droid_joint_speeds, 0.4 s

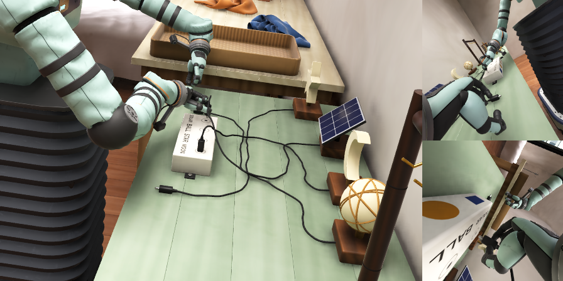R joints 46 12 -77 93 -16 -45 9, 423 166 80, 91 18 -37, -19 98 3, 4, tips 15 27 90, 15 49 91, 5 38 53. L joints 6 67 -17 83 150 -85 -59, 348 384 51, -15 -33 -93, -36 90 -26, 17, tips 13 -19 91, 14 -60 91, 5 -37 62. Torso joints 244. Camera 440 -1141 605, -1 90 -43, 99 6 12

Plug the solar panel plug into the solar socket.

[-0.04, -0.02, 0.00, -0.08, -0.11, 0.07, 0.03, 1.00, 0.000, 0.000, 0.000, 0.000, 0.000, 0.000, 0.000, 0.000, 0.000, 0.00, 0.00, 0.00, 0.00, 0.00, 0.00, 0.00, 0.79, 0.000, 0.000, 0.000, 0.000, 0.000, 0.000, 0.000, 0.000, 0.000, 0.000]
